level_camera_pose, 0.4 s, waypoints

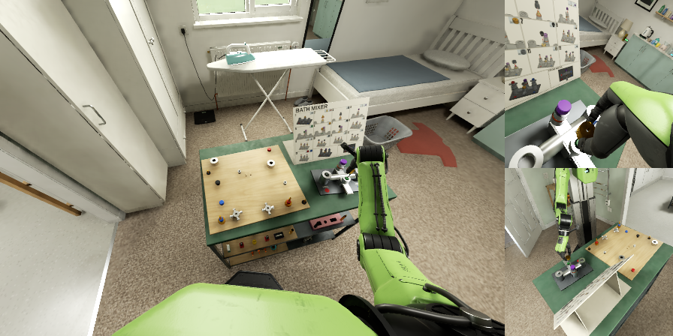R 439 598 447, -7 99 10, 83 0 56, 13, tips 14 27 124, 15 65 125, 7 44 63, -10 43 56. Base. Camera 734, 0 80 60, 100 0 0
R610649362493599510583500556013t500500500i500500500m500500500r500500500 B500500500

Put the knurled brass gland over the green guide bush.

R611650360493599510584500554000t502511497i502489497
